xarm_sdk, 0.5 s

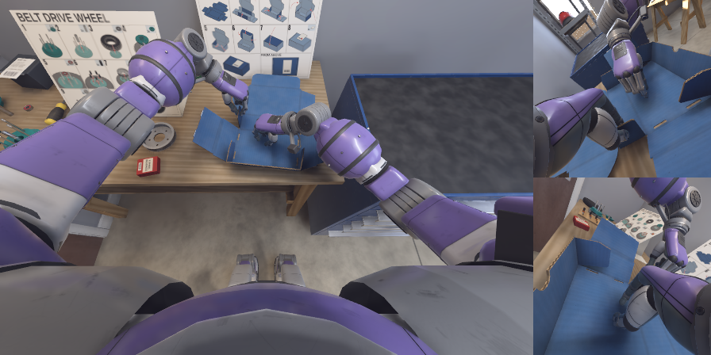R 455 13 20, 10 17 -98, 49 85 19, 7, tips 16 32 123, 15 64 125, 6 44 74, -10 40 66. L 547 97 59, 2 0 -100, 10 100 0, 0, tips 15 -42 122, 17 -53 123, 7 -45 62, -10 -43 56. Base. Head 0 66. Camera 82 1 536, 41 0 -91, 0 -100 0
right.set_servo_cartesian([454.7, 13.1, 19.6, 168.8, 0.3, 150.3])
right.set_gripper_position(60)
right.move_thumb(16.0, 32.2, 123.1)
right.move_index(15.2, 64.3, 125.0)
right.move_middle(6.5, 43.6, 74.0)
right.move_ring(-9.9, 40.1, 65.8)
left.set_servo_cartesian([547.3, 96.9, 59.3, 179.8, 1.2, 174.5])
left.set_gripper_position(0)
left.move_thumb(15.4, -41.7, 122.1)
left.move_index(16.9, -53.4, 123.2)
left.move_middle(6.6, -45.1, 62.4)
left.move_ring(-10.3, -43.4, 55.9)
base.move(0.0, 0.0, 0.0)
head.move(-0.1, 65.8)

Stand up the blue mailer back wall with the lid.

right.set_servo_cartesian([449.2, 6.7, 0.5, 169.9, 0.1, 150.5])
right.set_gripper_position(364)
right.move_thumb(13.3, -2.7, 124.7)
right.move_index(15.0, 64.5, 124.9)
right.move_middle(6.4, 44.3, 73.4)
right.move_ring(-9.9, 40.2, 65.7)
left.set_servo_cartesian([496.4, 102.9, 51.1, 179.8, 5.9, 174.3])
left.move_thumb(18.8, -65.1, 110.7)
left.move_index(21.3, -30.1, 110.7)
left.move_middle(6.6, -45.1, 62.2)
left.move_ring(-10.2, -42.6, 56.5)
base.move(-0.1, 0.1, 0.0)
